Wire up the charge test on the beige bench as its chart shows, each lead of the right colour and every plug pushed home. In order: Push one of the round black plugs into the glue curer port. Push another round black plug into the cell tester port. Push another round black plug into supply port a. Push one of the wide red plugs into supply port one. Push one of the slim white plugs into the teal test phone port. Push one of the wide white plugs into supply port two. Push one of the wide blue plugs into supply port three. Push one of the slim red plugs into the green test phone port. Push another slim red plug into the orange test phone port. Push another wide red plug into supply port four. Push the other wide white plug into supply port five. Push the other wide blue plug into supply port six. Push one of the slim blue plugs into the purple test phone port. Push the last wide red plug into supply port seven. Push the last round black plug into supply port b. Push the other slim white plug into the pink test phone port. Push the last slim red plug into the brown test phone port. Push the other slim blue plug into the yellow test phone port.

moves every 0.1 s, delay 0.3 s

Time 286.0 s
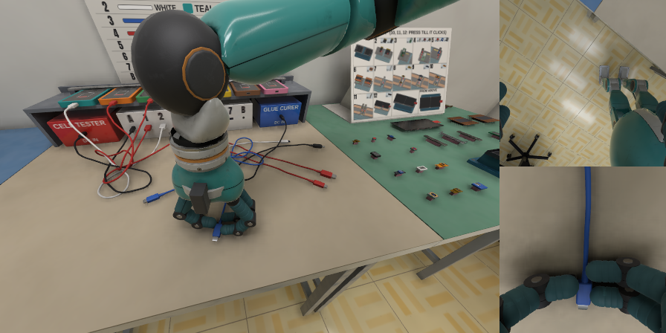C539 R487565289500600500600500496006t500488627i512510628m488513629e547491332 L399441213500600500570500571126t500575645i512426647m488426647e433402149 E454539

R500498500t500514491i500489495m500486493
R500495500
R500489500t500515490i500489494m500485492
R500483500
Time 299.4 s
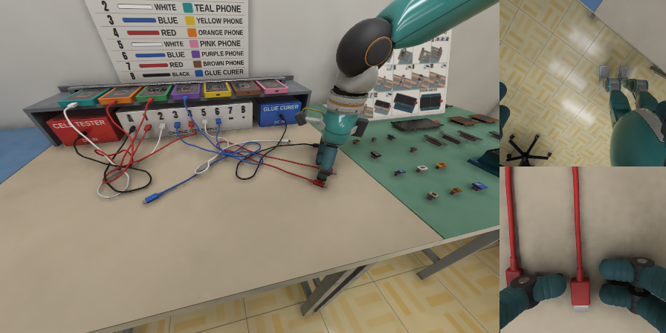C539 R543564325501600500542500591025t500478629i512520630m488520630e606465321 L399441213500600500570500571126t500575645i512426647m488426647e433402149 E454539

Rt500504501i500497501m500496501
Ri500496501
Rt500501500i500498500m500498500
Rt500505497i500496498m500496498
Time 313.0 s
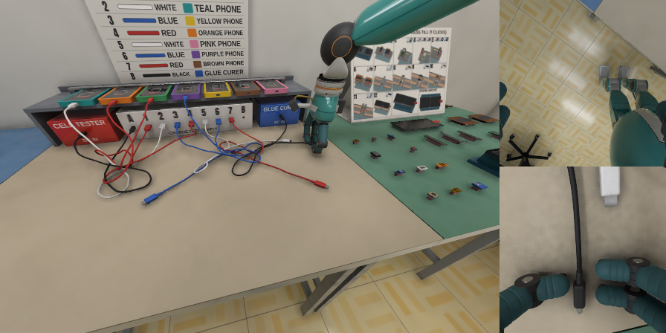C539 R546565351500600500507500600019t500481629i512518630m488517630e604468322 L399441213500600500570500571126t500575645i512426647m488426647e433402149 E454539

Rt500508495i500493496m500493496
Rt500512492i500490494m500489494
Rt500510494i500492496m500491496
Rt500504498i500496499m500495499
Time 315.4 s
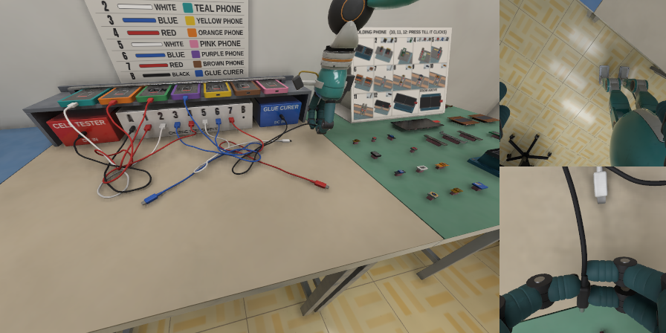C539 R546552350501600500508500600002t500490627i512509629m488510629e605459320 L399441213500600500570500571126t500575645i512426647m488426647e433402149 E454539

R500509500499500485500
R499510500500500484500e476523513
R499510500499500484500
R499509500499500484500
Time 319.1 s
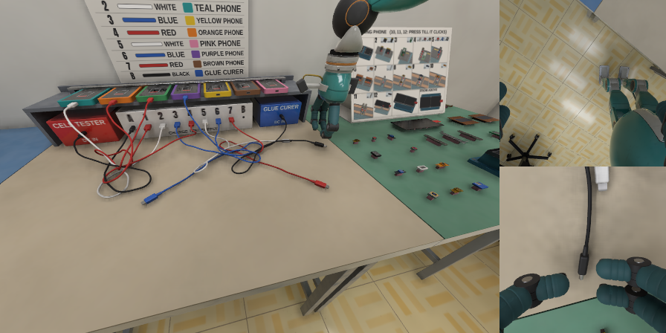C539 R549553350500600500508500600021t500481629i512518631m488518631e606457320 L399441213500600500570500571126t500575645i512426647m488426647e433402149 E454539

hold
R500502500500501502500
R499506501500503505500
R499511501501505508500
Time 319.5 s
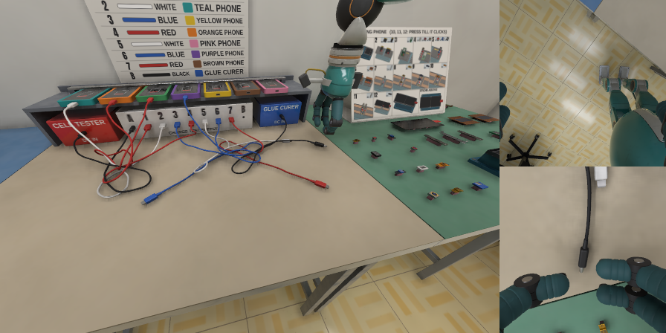C539 R549551350500600500508500600021t500481629i512518631m488518631e607455319 L399441213500600500570500571126t500575645i512426647m488426647e433402149 E454539

R498514501501507510500
R497516501501507510500
R497517501502506509500
R496517501501503506500
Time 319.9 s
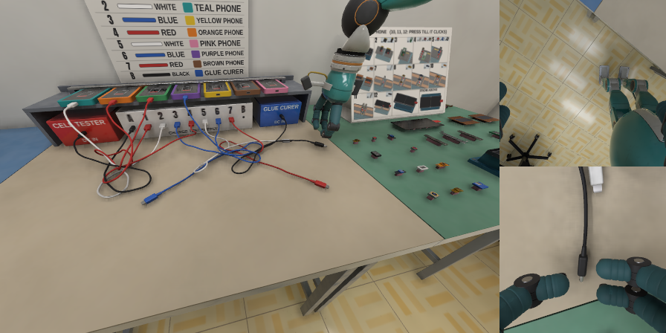C539 R549554350492600501513500599021t500481629i512518631m488518631e607454318 L399441213500600500570500571126t500575645i512426647m488426647e433402149 E454539

R497514500
R499508500
hold
hold
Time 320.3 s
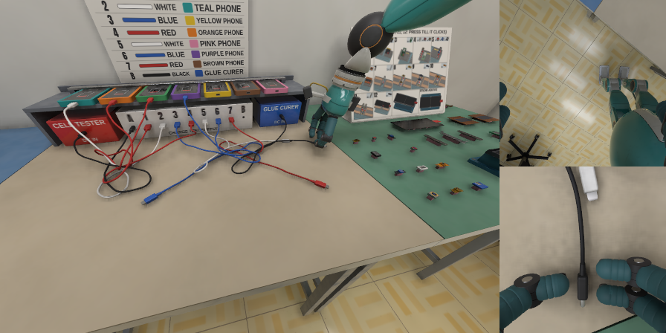C539 R547561351481598503520501598021t500481629i512518631m488518631e608457318 L399441213500600500570500571126t500575645i512426647m488426647e433402149 E454539

hold
hold
R500501500501501500500
R501502500
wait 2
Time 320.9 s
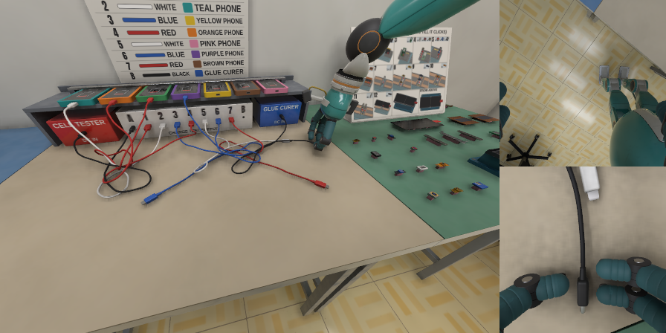C539 R547562351481598503520501598021t500481629i512518631m488518631e608458318 L399441213500600500570500571126t500575645i512426647m488426647e433402149 E454539

Rt500504500i500496500m500496500
Rt500505500i500495500m500495500
Ri500495500m500495500
Rt500501499i500499499m500499499
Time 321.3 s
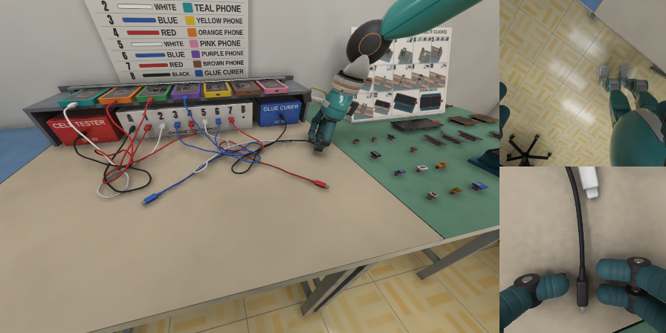C539 R547563351481598504521500598020t500481629i512518631m488518631e608458318 L399441213500600500570500571126t500575645i512426647m488426647e433402149 E454539

Rt500504497i500496498m500496498
Rt500500499i500499500m500499500
Rt500503499i500496499m500496499
Rt500503499i500496499m500496499
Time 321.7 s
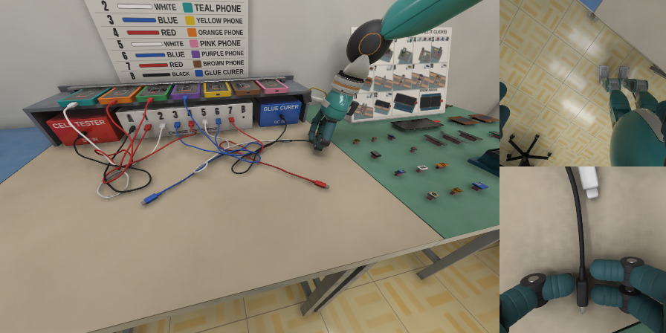C539 R547563351481598504521500598011t500485629i512514630m488514630e608458318 L399441213500600500570500571126t500575645i512426647m488426647e433402149 E454539

hold
hold
Rt500501500i500499500m500498500
Rm500499500
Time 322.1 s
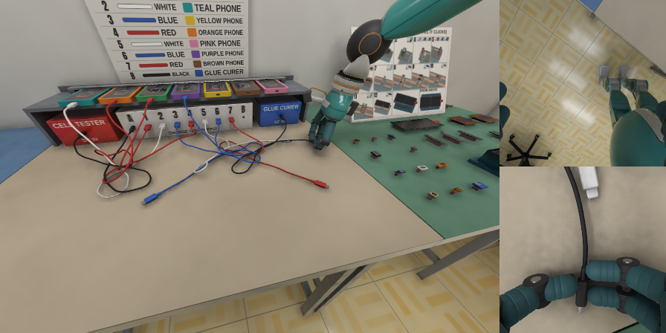C539 R547563351481598504521500598005t500488628i512510629m488511629e608458318 L399441213500600500570500571126t500575645i512426647m488426647e433402149 E454539

Rm500498499
Rt500507497i500495498m500494497
Rt500512492i500490495m500489494
Rt500514491i500489494m500488493
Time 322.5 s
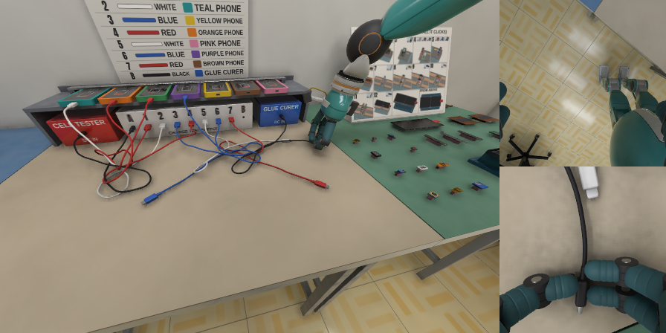C539 R547563351481598504521500598005t500488628i512510629m488511630e608458318 L399441213500600500570500571126t500575645i512426647m488426647e433402149 E454539

Rt500515490i500488493m500486492
hold
hold
R500498500500500499500
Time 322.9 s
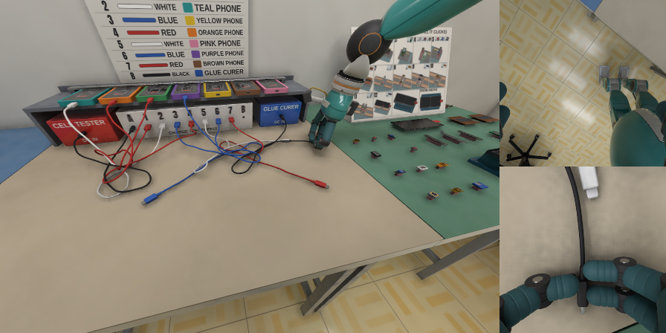C539 R547563351481598504521500598003t500489628i512509629m488510630e608458318 L399441213500600500570500571126t500575645i512426647m488426647e433402149 E454539

R500495500500500497500
R499491500499500496500
R500488500499500495500
R500485500499500493500
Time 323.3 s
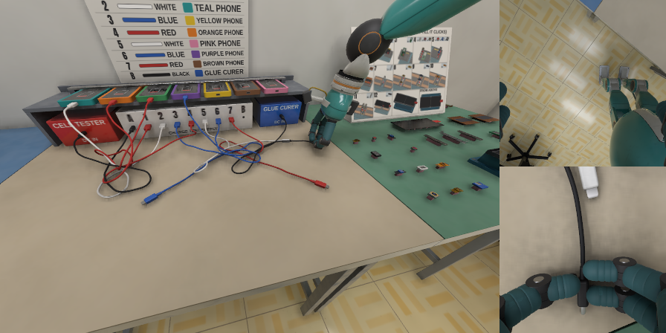C539 R547562351482598504521500598003t500489628i512508629m488510630e608458318 L399441213500600500570500571126t500575645i512426647m488426647e433402149 E454539

R499485500499500492500
R499486500498500493500
R500488500498500494500
R500491501499500496500
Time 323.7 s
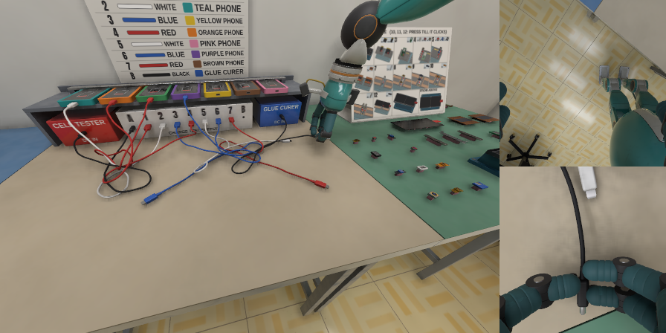C539 R547557351491600503520499598003t500490628i512508629m488510630e608457319 L399441213500600500570500571126t500575645i512426647m488426647e433402149 E454539

R499494500500500497500
R499497500500500498500
hold
hold
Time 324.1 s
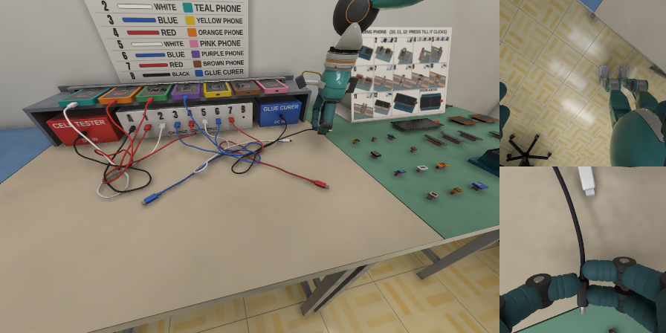C539 R547552351499600501520500598003t500489628i512508630m488510630e606457320 L399441213500600500570500571126t500575645i512426647m488426647e433402149 E454539

hold
R499495500500497500500
R497491501500493500500
R492490501500484500500
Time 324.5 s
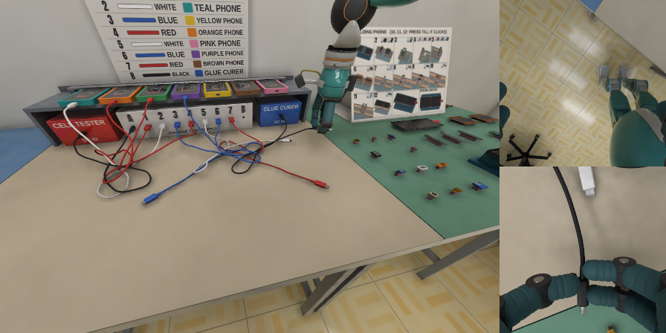C539 R547552351500600501520499598003t500489628i512508630m488510630e606457320 L399441213500600500570500571126t500575645i512426647m488426647e433402149 E454539

R487491502499476500500
R483491503499468500500
R480490503500462500500
R477489503500459500500
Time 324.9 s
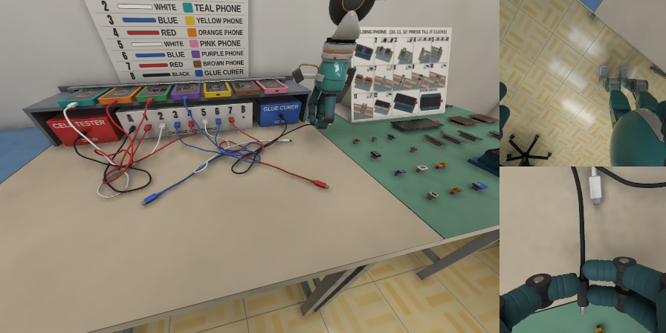C539 R545548351500600501503499600003t500489629i512508630m488510630e605457320 L399441213500600500570500571126t500575645i512426647m488426647e433402149 E454539

R475489503500458501500
R473489502501460502500
R471488502502462503500e486507508
R465486501502462504500
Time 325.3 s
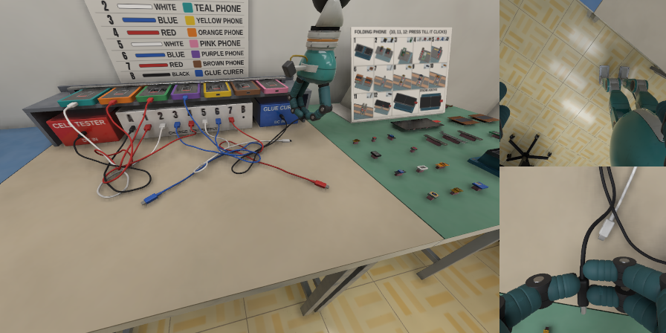C539 R535544353500600500448500586003t500489629i512508630m488510630e602462323 L399441213500600500570500571126t500575645i512426647m488426647e433402149 E454539

R461485500502460505500
R462487500501461506500
R465487501500464506500
R470490501499470504500
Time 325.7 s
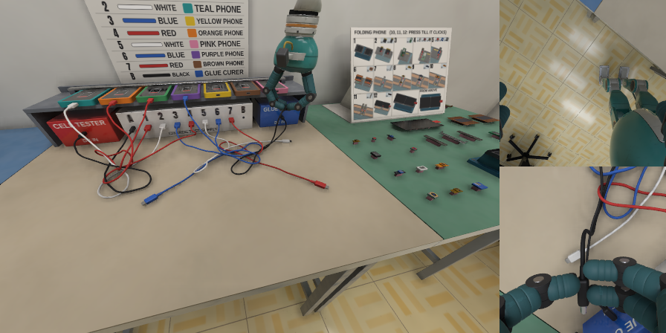C539 R521538354494600501410494542003t500489629i512509630m488510630e595466327 L399441213500600500570500571126t500575645i512426647m488426647e433402149 E454539

R476494502499476503500
R481503505500482503500
R484512510500486502500
R488525516500491502500
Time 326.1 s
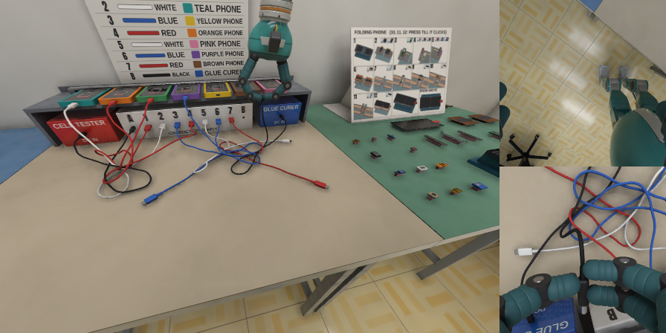C539 R507533354487599496401487494003t500489629i512509630m488510630e586471331 L399441213500600500570500571126t500575645i512426647m488426647e433402149 E454539

R491534519500495501500
R494535519
R495530517
R497523513
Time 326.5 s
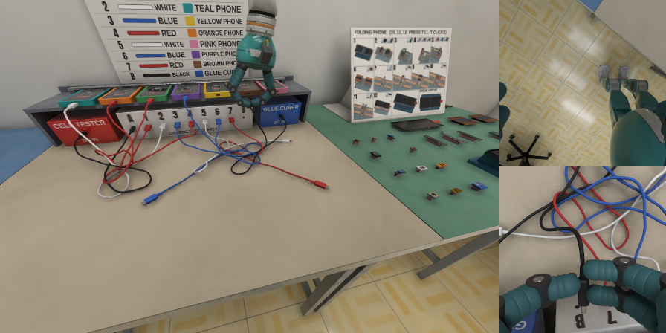C539 R500541359486599493404484476003t500489629i512509630m488510630e578477333 L399441213500600500570500571126t500575645i512426647m488426647e433402149 E454539

R499516508
R500508504
R500502501500500500500
hold
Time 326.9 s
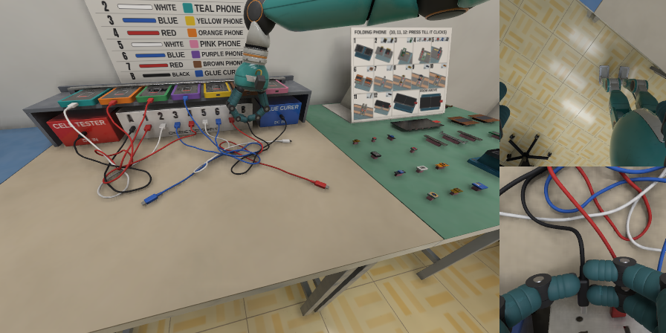C539 R498553366486599493405484475003t500489629i512509630m488510630e572485333 L399441213500600500570500571126t500575645i512426647m488426647e433402149 E454539

hold
R500500503499502500500
R499500506499503500500
R499500505
R500500502500501500500
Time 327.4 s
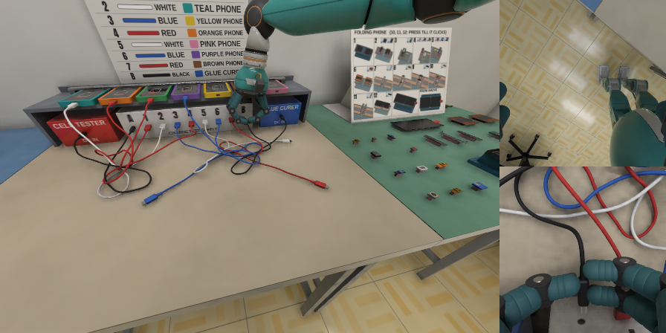C539 R499554366486599493405484475003t500489629i512509630m488510630e571486333 L399441213500600500570500571126t500575645i512426647m488426647e433402149 E454539

hold
hold
hold
hold
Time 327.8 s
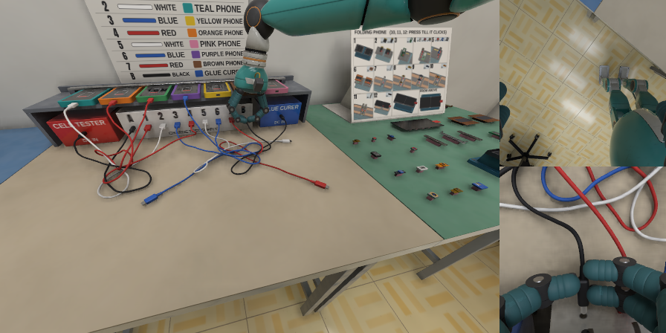C539 R498554368486599492404484478003t500489629i512508630m488510630e570486333 L399441213500600500570500571126t500575645i512426647m488426647e433402149 E454539

R500501500
hold
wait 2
R500500501
R500500502
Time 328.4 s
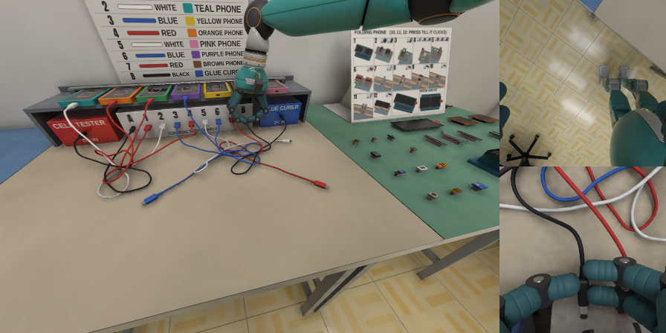C539 R498554368486599492404484478003t500489629i512508630m488510630e570486333 L399441213500600500570500571126t500575645i512426647m488426647e433402149 E454539

R499500503
R499501503
R499501503
R500501503
R499500504
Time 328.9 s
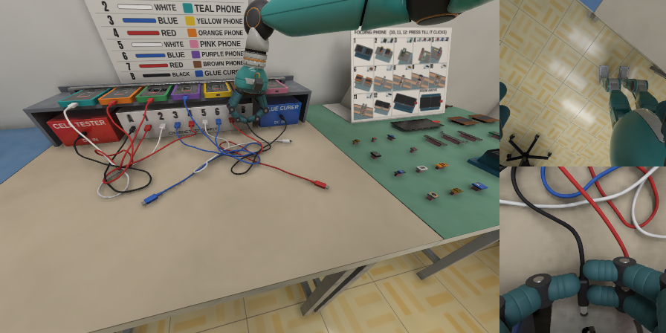C539 R498554369485599492404484478003t500489629i512508630m488510630e569486333 L399441213500600500570500571126t500575645i512426647m488426647e433402149 E454539

R499500504
R499500505
R499499506
R499499507
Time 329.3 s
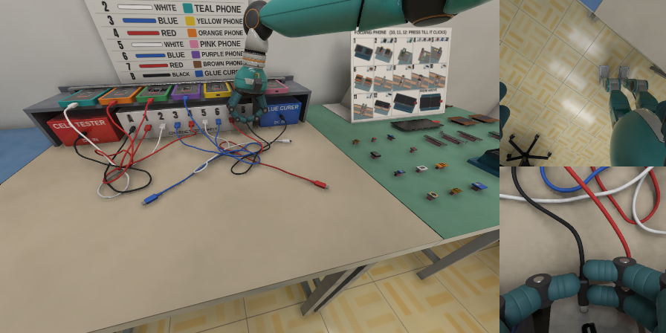C539 R498554370486599492404484478003t500489629i512508630m488510630e568486333 L399441213500600500570500571126t500575645i512426647m488426647e433402149 E454539

R499500508
R498499509
R498499508
R499500506
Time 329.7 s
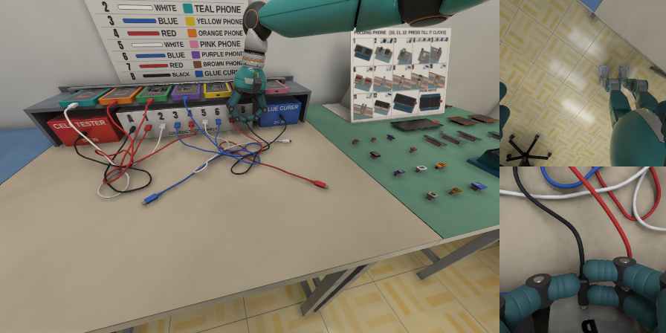C539 R498554371486599492404484478003t500489629i512509630m488511630e567487334 L399441213500600500570500571126t500575645i512426647m488426647e433402149 E454539

hold
hold
hold
R499500507
R499500508i500487492m500485492
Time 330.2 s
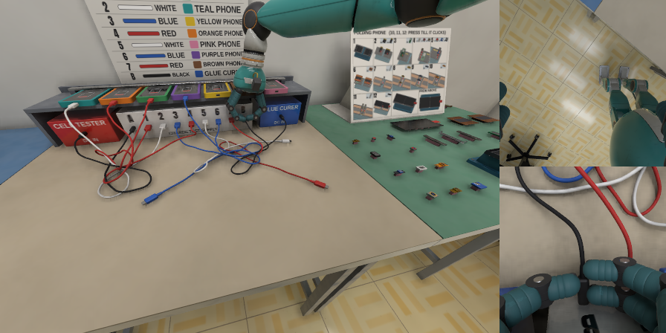C539 R498554372486599492404484478003t500489629i512509630m488510630e566487334 L399441213500600500570500571126t500575645i512426647m488426647e433402149 E454539

R499499509
hold
R499499508
hold
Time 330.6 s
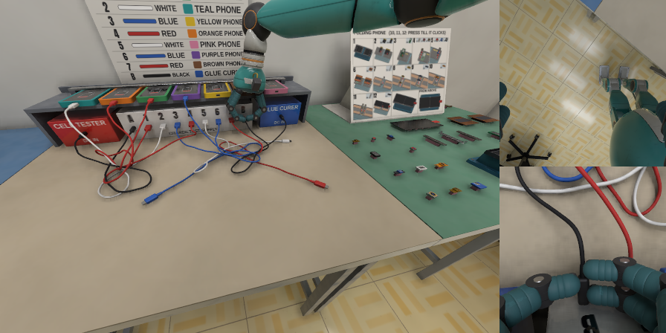C539 R497555373486599492404484477003t500489629i512509630m488510630e566487334 L399441213500600500570500571126t500575645i512426647m488426647e433402149 E454539

Rt500512492i500490494m500489494
R500500504t500504497i500497498m500496498
R501500501500500500500t500499500i500501500m500501500
R501500500t500498500i500502500m500502500
R501499500t500496500i500504500m500503500e500495501
R501492499t500496500i500504500m500503500
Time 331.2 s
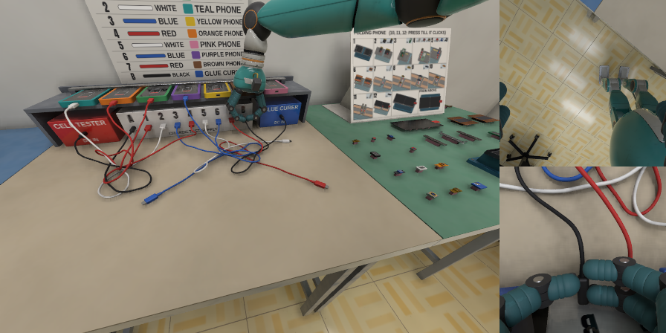C539 R498555372486599492404484477004t500489629i512509630m488511631e566487334 L399441213500600500570500571126t500575645i512426647m488426647e433402149 E454539

R501483496t500496500i500504500m500503500
R502473490t500494500i500507500m500506499
R503465485
R505463482500502499500t500497501m500503500
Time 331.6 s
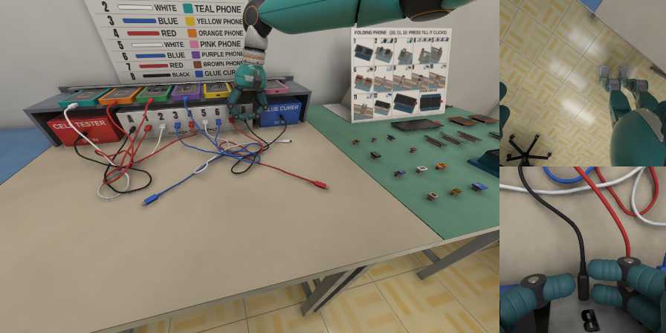C539 R498552372486599492404484477011t500485629i512512630m488514631e567485334 L399442213500600500570500571126t500575645i512426647m488426647e433402149 E454539

R506467482500505499500
R508477486500509499500i500501500
R511488490500514499500
R513499493500521498500
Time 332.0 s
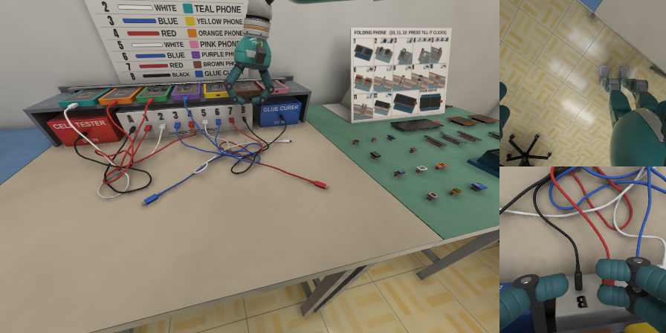C539 R499538365486599493403485480021t500480629i512518630m488519630e573479334 L399442213500600500570500571126t500575645i512426647m488426647e433402149 E454539

R516506495500527498500
R519510495500534497500
R522512494500539496500
R523513494500541496500
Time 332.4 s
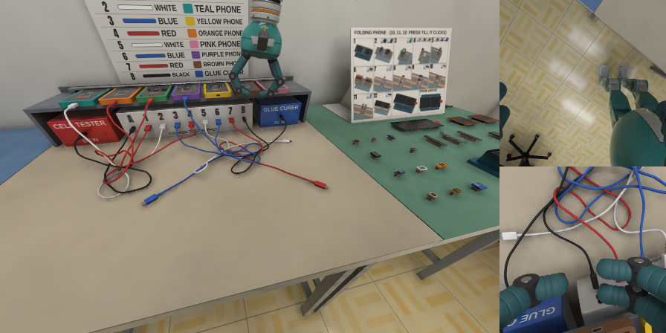C539 R504534361487599497401487505022t500480630i512519631m488519631e580474333 L399442213500600500570500571126t500575645i512426647m488426647e433402149 E454539

R523513495499541497500e515493495
R523513496498541497500
R523513497498541497500
R522512498498539497500
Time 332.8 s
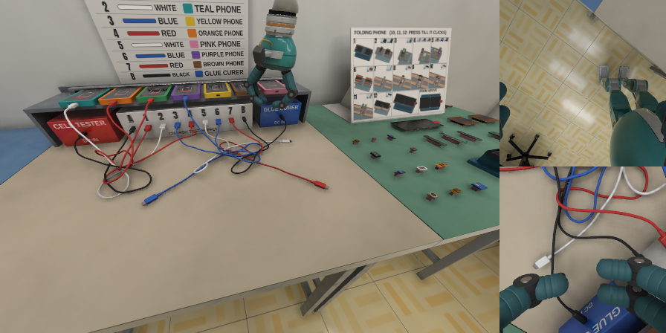C539 R514539359492600503420492559022t500480630i512519631m488519631e588473330 L399442213500600500570500571126t500575645i512426647m488426647e433402149 E454539

R520511498497536497500
R516511498497530498500
R513511499498523499500
R508512499499514500500
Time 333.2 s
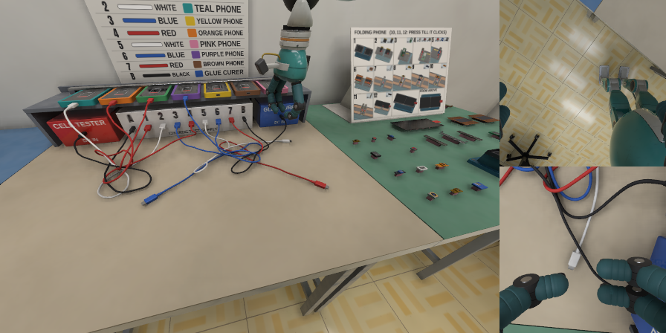C539 R524545357498600502466497594022t500480630i512519631m488519631e593471328 L399441213500600500570500571126t500575645i512426647m488426647e433402149 E454539

R504512499500507500500
R500508500
hold
R500500500
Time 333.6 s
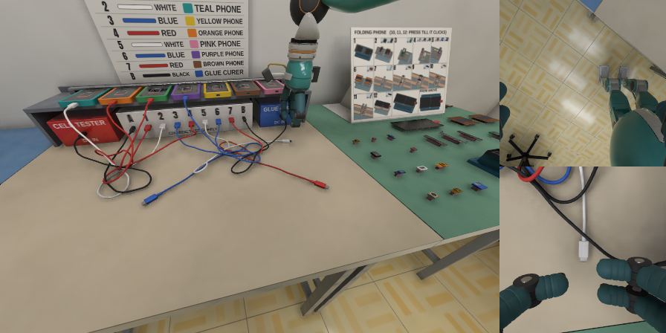C539 R529550357500600500496500600022t500480630i512519631m488519631e595471327 L399441213500600500570500571126t500575645i512426647m488426647e433402149 E454539

hold
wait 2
R500494500500502499500
R499489499499505498500
R498491498498513496500
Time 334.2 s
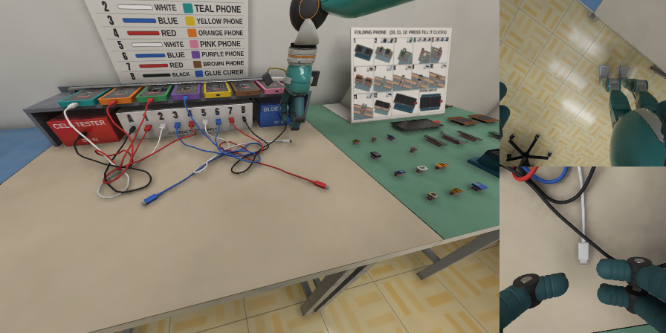C539 R529551357500600500496500600022t500480630i512519631m488519631e595472327 L399441213500600500570500571126t500575645i512426647m488426647e433402149 E454539

R498498498498521493500
R498508498496526491500
R498518498495528491500t500498500i500502500m500502500
R498528498495527492500
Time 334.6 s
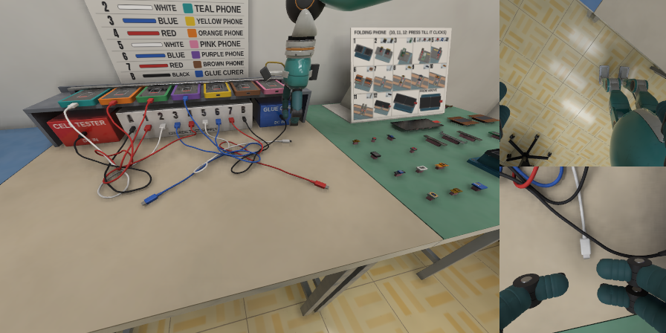C539 R529548356504600498511502599022t500480630i512519631m488519631e594472328 L399441213500600500570500571126t500575645i512426647m488426647e433402149 E454539

R499533498495522493500
R499528498497513496500
R500519499
R501509496
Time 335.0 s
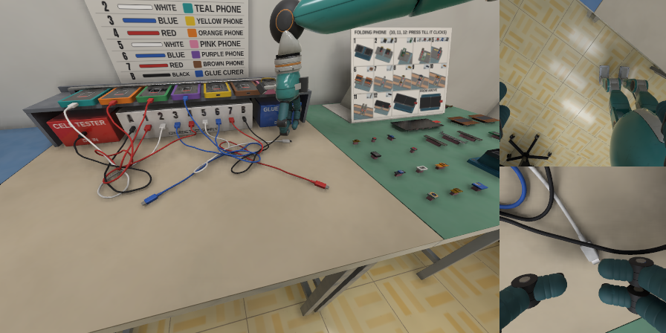C539 R528557355514598487549505587025t500479630i512520631m488520631e586480330 L399441213500600500570500571126t500575645i512426647m488426647e433402149 E454539

R502503492
R502501488e506495499
R502501486
R501500484i500501501
